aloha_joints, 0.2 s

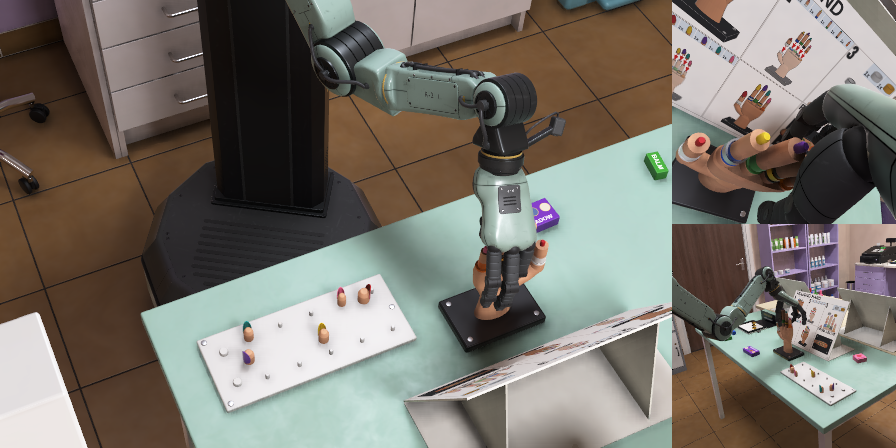R joints -52 37 84 -20 -98 22, 532 483 180, -9 -16 -98, 93 34 -14, 71, tips 18 17 148, 27 78 141, 5 136 148, -17 131 143. Torso joints 669. Base. Camera 1562 367 1562, -60 -8 -79, -14 99 1
[-0.902, 0.646, 1.465, -0.349, -1.707, 0.381, 0.62, 0.018, 0.017, 0.148, 0.027, 0.078, 0.141, 0.005, 0.136, 0.148, -0.017, 0.131, 0.143, 0.669, 0.000, 0.000, 0.000]

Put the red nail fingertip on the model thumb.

[-0.902, 0.668, 1.484, -0.351, -1.746, 0.366, 0.62, 0.018, 0.016, 0.149, 0.027, 0.079, 0.143, 0.005, 0.136, 0.148, -0.017, 0.134, 0.143, 0.669, 0.000, 0.000, 0.000]
